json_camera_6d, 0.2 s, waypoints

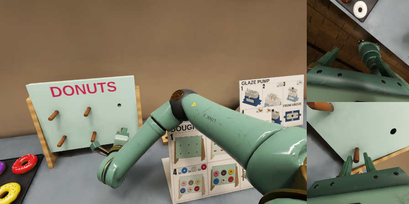R -128 142 629, -5 -31 95, 22 -93 -29, 34. L -416 262 162, 0 81 58, 83 -33 45, 110. Base. Head -34 36. Camera 628, 0 -81 -59
{"right": {"position": [-0.128, 0.142, 0.629], "rotation": [-0.974, -0.196, -0.112, 0.221, -0.930, -0.294], "gripper": 0.034}, "left": {"position": [-0.416, 0.262, 0.162], "rotation": [-0.557, -0.484, 0.675, 0.831, -0.326, 0.452], "gripper": 0.110}, "base": [0.000, 0.000, 0.000], "head": [-0.590, 0.626]}

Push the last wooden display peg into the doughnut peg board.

{"right": {"position": [-0.119, 0.144, 0.608], "rotation": [-0.970, -0.223, -0.095, 0.241, -0.929, -0.281], "gripper": 0.034}, "left": {"position": [-0.416, 0.262, 0.161], "rotation": [-0.557, -0.484, 0.675, 0.831, -0.326, 0.452], "gripper": 0.110}, "base": [0.000, 0.000, 0.000], "head": [-0.589, 0.626]}
